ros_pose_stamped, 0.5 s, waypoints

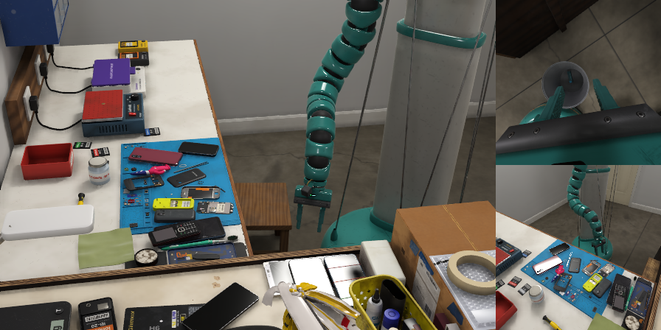R 502 -103 540, 32 11 -94, 41 -91 3, 53. Camera 1846 610 1701, -69 -49 -53, -58 81 1
pose: {position: {x: 0.5016, y: -0.1026, z: 0.5402}, orientation: {x: -0.963, y: -0.210, z: -0.168, w: 0.019}}
gripper: {position: 0.0535}

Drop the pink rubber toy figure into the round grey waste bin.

pose: {position: {x: 0.5642, y: -0.1582, z: 0.7189}, orientation: {x: -0.978, y: -0.116, z: -0.175, w: 0.001}}
gripper: {position: 0.0580}
